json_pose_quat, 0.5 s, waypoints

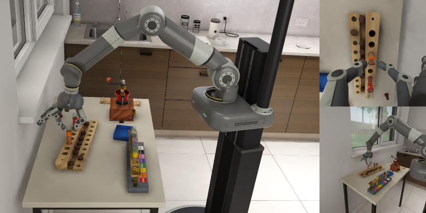R 695 -188 135, 7 -2 -100, 93 -35 7, 28, tips 0 -27 176, 30 124 157, 0 25 178, -30 124 157. Base. Camera 887 1380 1059, -33 -83 -45, -94 33 9
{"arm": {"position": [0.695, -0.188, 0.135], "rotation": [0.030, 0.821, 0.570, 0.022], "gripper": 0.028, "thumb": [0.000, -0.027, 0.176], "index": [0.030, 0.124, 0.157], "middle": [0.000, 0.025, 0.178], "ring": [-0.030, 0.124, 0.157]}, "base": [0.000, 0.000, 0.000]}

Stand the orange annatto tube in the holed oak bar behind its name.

{"arm": {"position": [0.695, -0.188, 0.128], "gripper": 0.005, "thumb": [0.000, -0.024, 0.175], "index": [0.030, 0.125, 0.157], "middle": [0.000, 0.019, 0.178]}}
